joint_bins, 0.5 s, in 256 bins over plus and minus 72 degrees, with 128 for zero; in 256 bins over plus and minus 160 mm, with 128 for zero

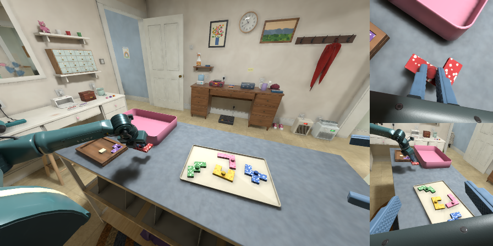R joints 14 69 14 134 119 -55 136, 363 -176 324, 39 88 -27, 88 -28 38, 110. L joints 57 82 -61 113 -121 70 57, 475 440 90, 47 19 -86, 38 -93 0, 16. Torso joints 383. Base. Camera 113 36 488, 80 35 -48, 40 -92 0

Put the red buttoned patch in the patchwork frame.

129 128 128 128 128 128 128 255 124 159 118 117 157 95 89 22 127 128 128 128
